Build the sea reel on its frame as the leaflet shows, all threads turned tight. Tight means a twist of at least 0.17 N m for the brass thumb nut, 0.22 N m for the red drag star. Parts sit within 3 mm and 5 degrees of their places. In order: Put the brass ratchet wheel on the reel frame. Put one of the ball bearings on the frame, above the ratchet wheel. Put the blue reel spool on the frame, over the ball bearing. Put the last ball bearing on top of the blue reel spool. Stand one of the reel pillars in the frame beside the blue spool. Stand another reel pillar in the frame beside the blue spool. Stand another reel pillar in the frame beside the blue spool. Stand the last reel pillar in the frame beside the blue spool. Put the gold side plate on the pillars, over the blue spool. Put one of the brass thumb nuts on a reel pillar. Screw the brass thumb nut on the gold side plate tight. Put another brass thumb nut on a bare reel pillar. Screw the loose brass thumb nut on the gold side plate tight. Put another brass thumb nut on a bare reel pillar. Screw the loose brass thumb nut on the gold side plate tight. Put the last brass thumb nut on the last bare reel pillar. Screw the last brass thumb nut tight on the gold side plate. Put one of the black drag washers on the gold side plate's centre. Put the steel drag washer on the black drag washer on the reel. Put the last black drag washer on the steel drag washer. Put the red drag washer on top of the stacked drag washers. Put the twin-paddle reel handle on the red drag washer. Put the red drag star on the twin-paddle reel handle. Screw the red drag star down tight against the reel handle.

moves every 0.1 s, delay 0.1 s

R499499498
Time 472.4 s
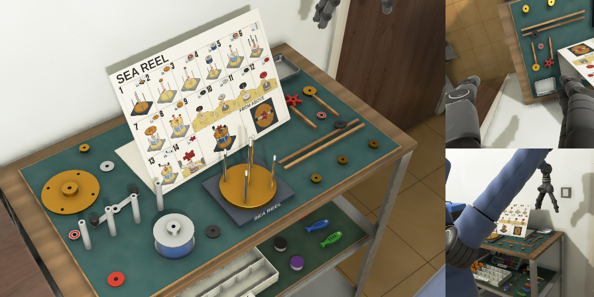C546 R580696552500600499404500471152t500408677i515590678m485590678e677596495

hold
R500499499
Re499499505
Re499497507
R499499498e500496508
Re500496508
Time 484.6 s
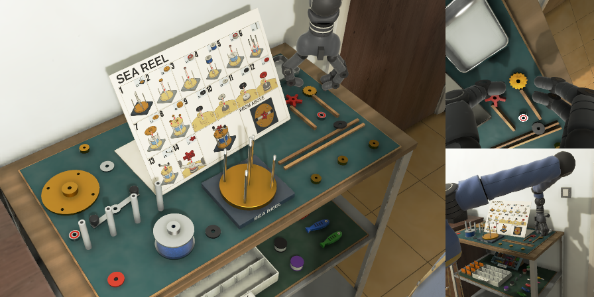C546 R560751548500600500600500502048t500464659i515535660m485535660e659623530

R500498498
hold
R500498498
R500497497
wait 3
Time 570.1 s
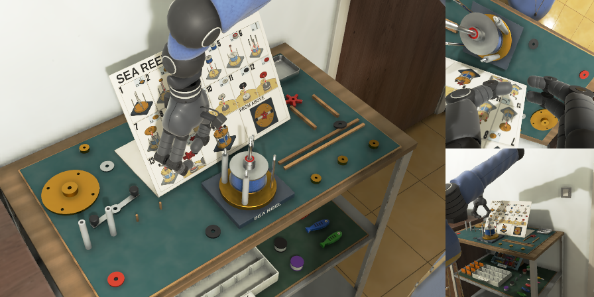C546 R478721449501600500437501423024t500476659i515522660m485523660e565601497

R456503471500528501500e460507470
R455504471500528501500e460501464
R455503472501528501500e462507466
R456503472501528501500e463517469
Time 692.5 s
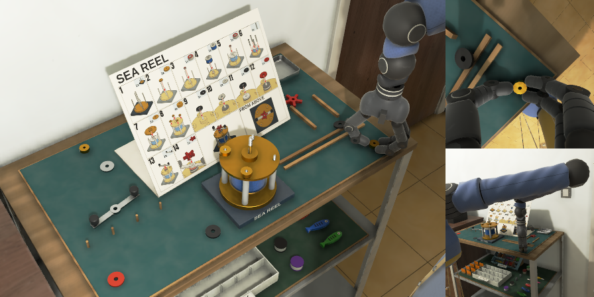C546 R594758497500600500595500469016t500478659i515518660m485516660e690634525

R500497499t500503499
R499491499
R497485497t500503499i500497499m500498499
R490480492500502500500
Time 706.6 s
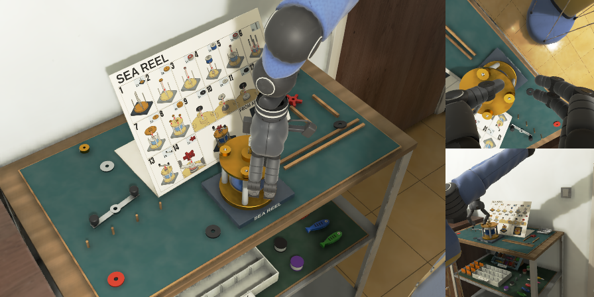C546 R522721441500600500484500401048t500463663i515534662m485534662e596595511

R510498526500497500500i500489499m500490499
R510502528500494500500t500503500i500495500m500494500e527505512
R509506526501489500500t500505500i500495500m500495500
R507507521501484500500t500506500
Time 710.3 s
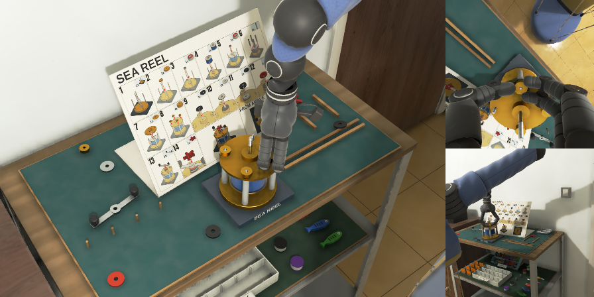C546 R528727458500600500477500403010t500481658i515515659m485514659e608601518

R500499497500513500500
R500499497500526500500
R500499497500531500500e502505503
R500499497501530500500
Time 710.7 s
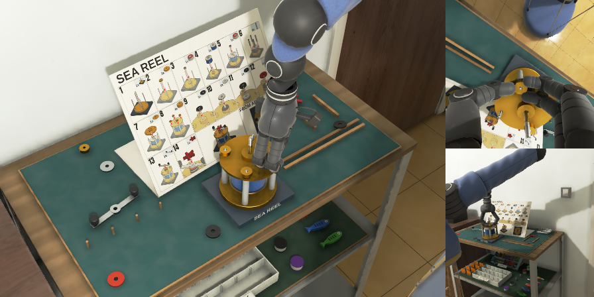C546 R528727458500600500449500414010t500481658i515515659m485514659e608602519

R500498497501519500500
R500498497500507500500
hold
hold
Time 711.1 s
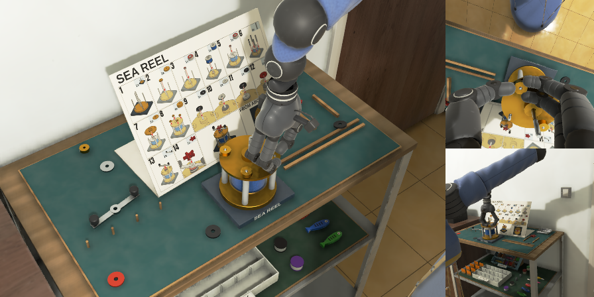C546 R528727458500600500435500424010t500481658i515515659m485514659e608603519

Rt500508496i500494497m500493497
R500498497500498500500t500499500i500499500m500499500
R500498497500483500500t500499500i500501500m500501500
R500498498501467500500t500498500i500503500m500503500e501496499
R500498499501459500500t500498499i500504499m500504499
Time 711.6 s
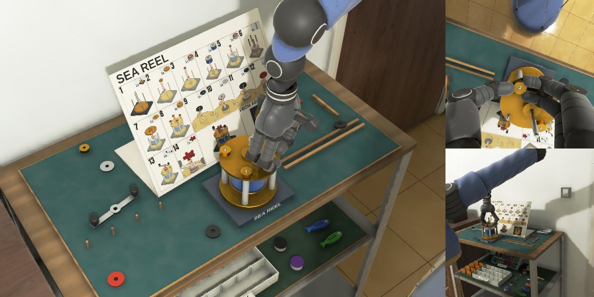C546 R528727457500600500449500414014t500478658i515516660m485515660e607602519

R499498499500457500500t500497500m500504500e502496499
R499499498500457500500t500498500m500503500
R499499499500460500500t500499500
R500499499500475500500t500501500i500502501m500503500e502498499
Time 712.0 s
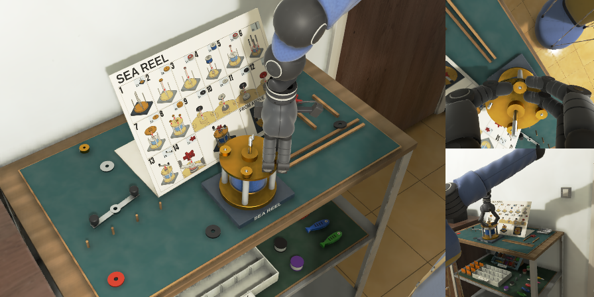C546 R528727457500600500502500400020t500476658i515519659m485518660e607600518

hold
hold
Ri500501500
Rt500505500i500496500m500496500
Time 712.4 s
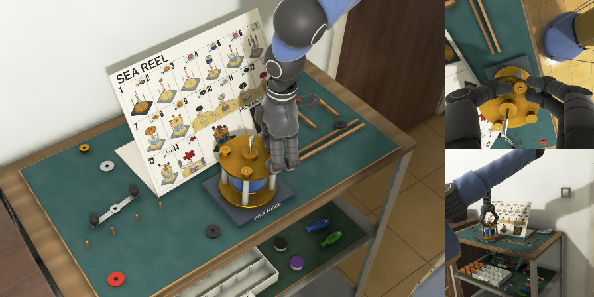C546 R528727457500600500524500403022t500477658i515521660m485521660e608599517

Rt500506500i500495500
R500500498m500495500
R500500498t500498500i500495500m500495500
Rt500498500i500501500m500495500
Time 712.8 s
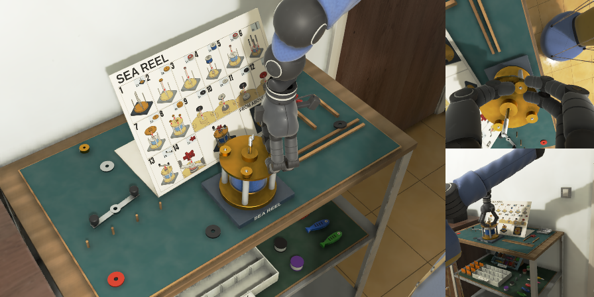C546 R528727458500600500524500403014t500480659i515517660m485517660e608599517

Ri500501500m500499500
Rt500507497i500495497m500497498
Rt500512494i500491495m500494496
Rt500511495i500491496
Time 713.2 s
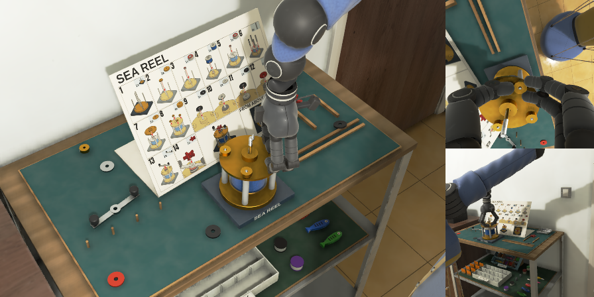C546 R528727457500600500524500403012t500480658i515516659m485514659e607599518

Rt500510495i500491496m500493496
hold
Rt500511495i500491496m500492496
R500499498501501500500i500490496
R500499498501508500500t500513493i500489495m500490495
R500499498500516500500t500515492i500488494m500489495
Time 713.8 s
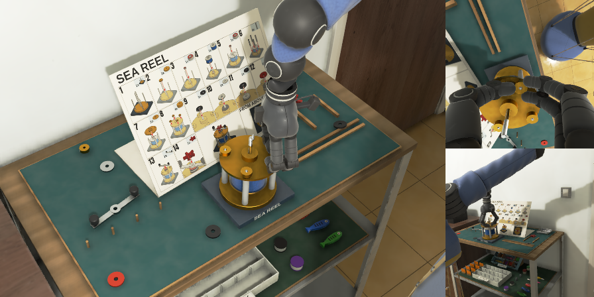C546 R528727458500600500519500402011t500481658i515515659m485514659e607599517

R500499498500521500500i500487494
R501499498500522500500
R500499498500522500500m500488494e502502502
R500499498500520500500
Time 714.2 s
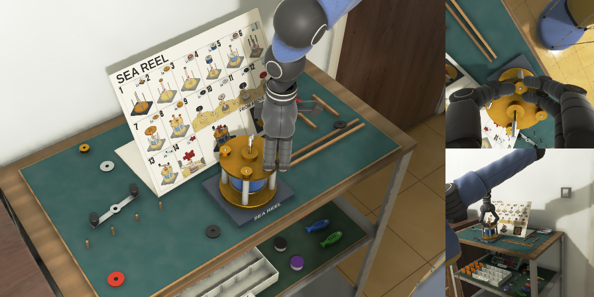C546 R528727458500600500489500401010t500481658i515514660m485514659e607600518

R500499497500513500500
R500499498500506500500
hold
hold
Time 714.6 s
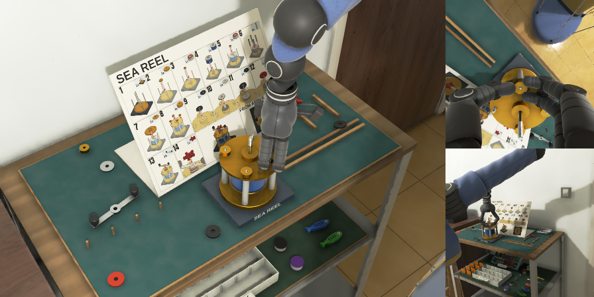C546 R528727458500600500479500402011t500481658i515514660m485514659e607601518

hold
Rt500512493i500491495m500491495
Rt500504498i500497499m500497499
R500498498t500499500i500501500m500501500
R500497498t500498500i500502500m500502500
R500491498t500497500i500503500m500503500
R499483498t500497499i500504499m500503499
R495476498500501500500t500492500i500511500m500510500
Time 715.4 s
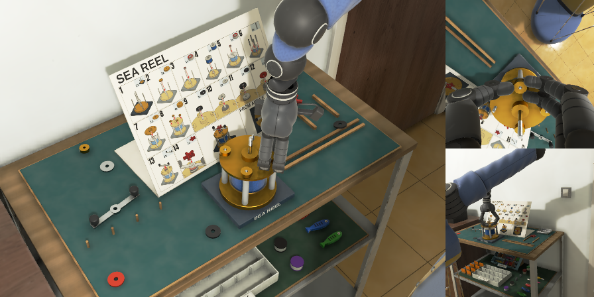C546 R528725457500600500478500402017t500478658i515517660m485517660e608599518

R488471498500502500500t500495500i500509500
R478467498500503500500e495482489
R468463497500504500500e487479485
R462460495500504500500e482476481
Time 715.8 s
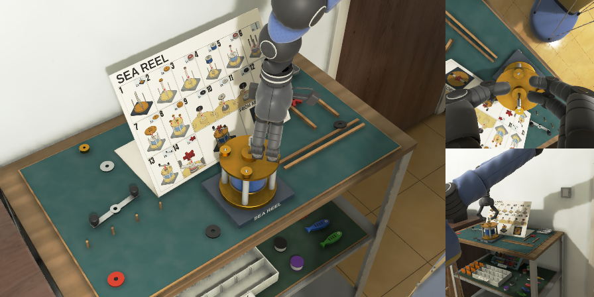C546 R521712457500600500475500403031t500472658i515526660m485526660e606591513

R460461496500505500500e481466473
R459464498500505500500e480468471
R457466500500505500500e478479476
R455470504500506500500e474490481
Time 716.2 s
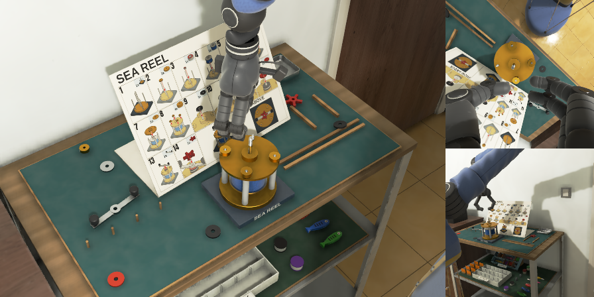C546 R504696457500600500468500405032t500472658i515526660m485526660e597578501

R452474508501506501500e472493481
R451478511501506501500e469496481
R451481512501507501500e469490474
R450485514501507501500e468487468
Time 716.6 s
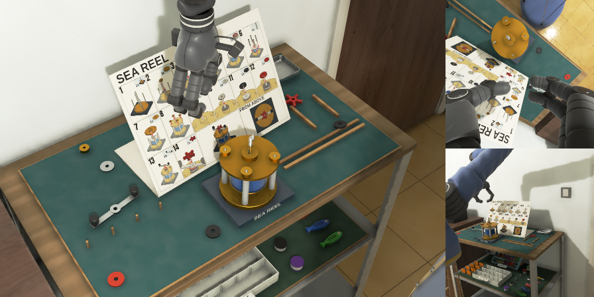C546 R483686461501600499459500409032t500472658i515526660m485526660e584574492

R450487516501506501500e465494470
R450490519501506501500e463505476
R450493521501507501500e461511478
R451495522501507501500e458515476
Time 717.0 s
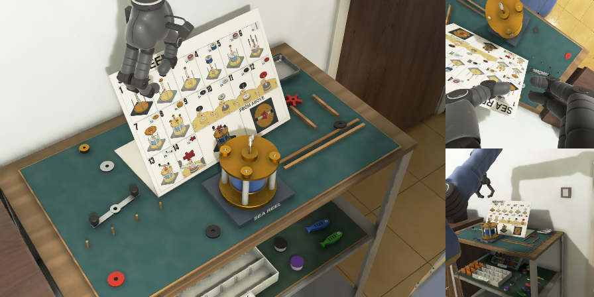C546 R461681469500600499451500413032t500472658i515526660m485526660e568574479

R451496522501507501500e456517474
R451497521501507501500e453521470
R451500521501507501500e450527466
R452507521501507501500
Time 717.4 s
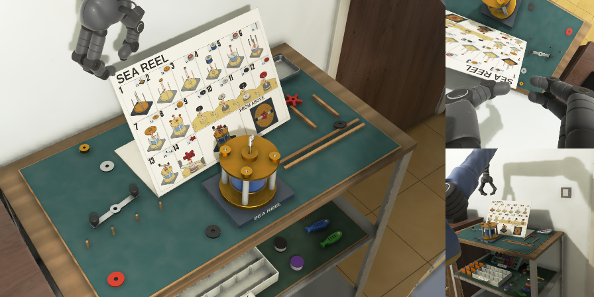C546 R440680479501600499442499419032t500472658i515526660m485526660e549582466

R454514521502506500500
R459526518502506500500
R464537514502505501500e456554471
R475545511501503501500e470549486
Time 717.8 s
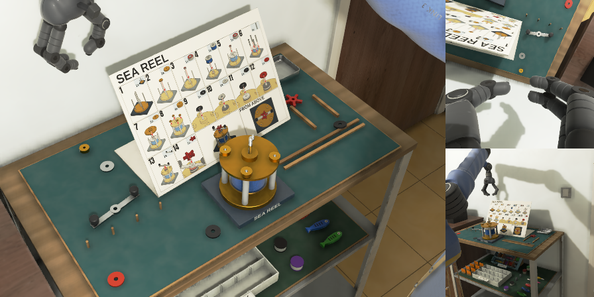C546 R423686488501600499435500424032t500472658i515526660m485526660e531596454

R485550507501502501500
R493552504
R498552502
R501549501
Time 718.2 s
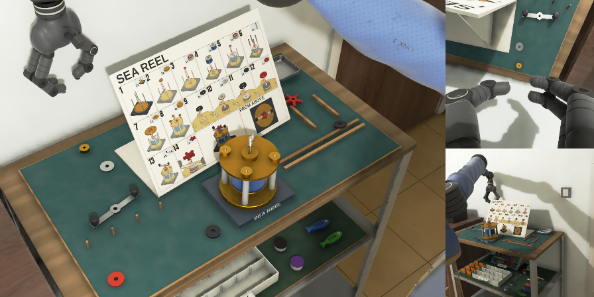C546 R414709491501600499432500426032t500472658i515526660m485526660e522616453

R502547499
R502546498
R502545499
R501544499
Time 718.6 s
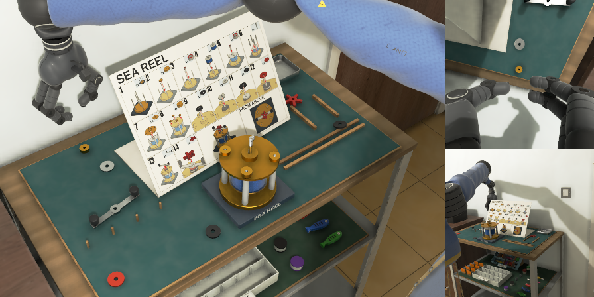C546 R414729491500600500432500426032t500472658i515526660m485526660e522626458

R501542499
R502535499e494535500
R502525499
R502517498
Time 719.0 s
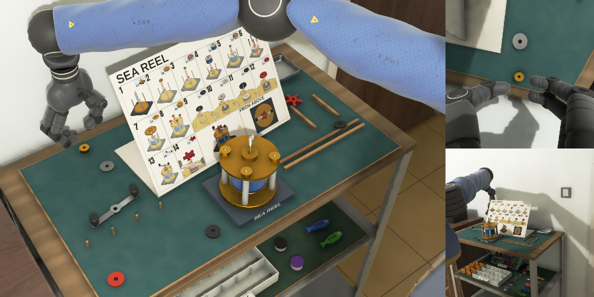C546 R414746492500600499432500426032t500472658i515526660m485526660e521637460

R501511498
R501506499
R501503499
R502501499
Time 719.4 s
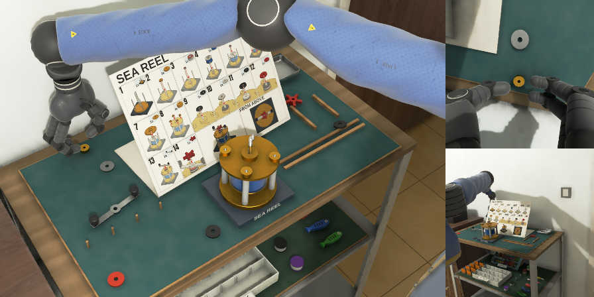C546 R414751492500600500433500426032t500472658i515526660m485526660e520640460

hold
hold
hold
hold
hold
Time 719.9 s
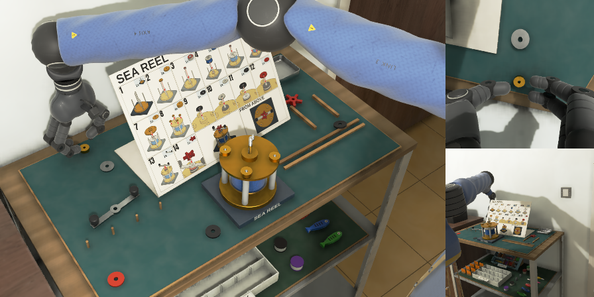C546 R414751492500600500433500426032t500472658i515526660m485526660e521640460

R503499499
hold
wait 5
R502500498
R502502498
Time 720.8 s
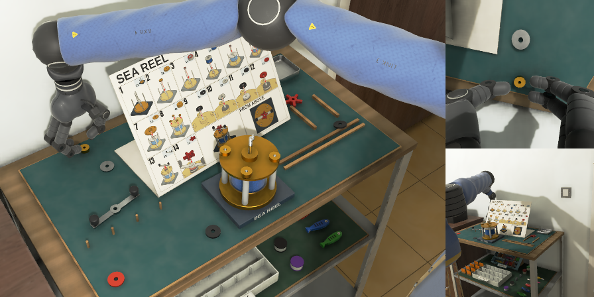C546 R414751492500600500433500426032t500472658i515526660m485526660e521640461

R501504499
R501505499
R501505499
R502505499
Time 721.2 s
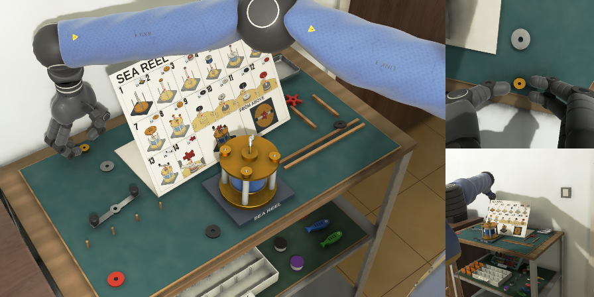C546 R414754492500600500433500426032t500472658i515526660m485526660e521642461

R502504499
R502504499
R501504499
R501505499
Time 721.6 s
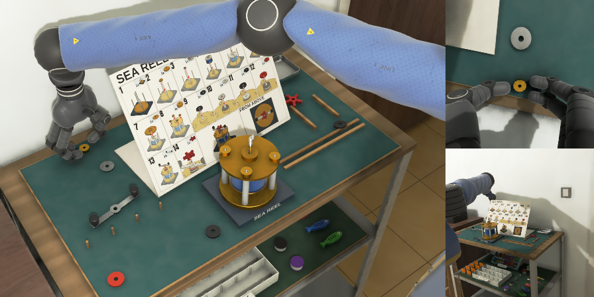C546 R415756492500600500433500426032t500472658i515526660m485526660e520643461

R501505498
R502504498
R502502498
R502501499
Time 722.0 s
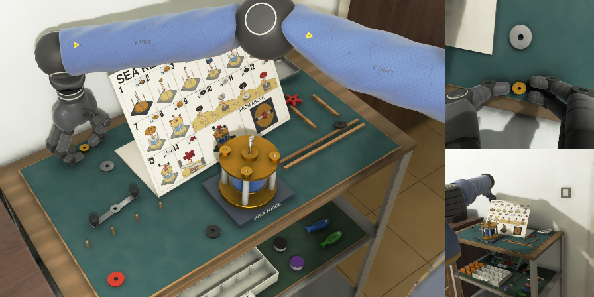C546 R414758492500600500432500426032t500472658i515526660m485526660e520645461

hold
R502498499
hold
hold
hold
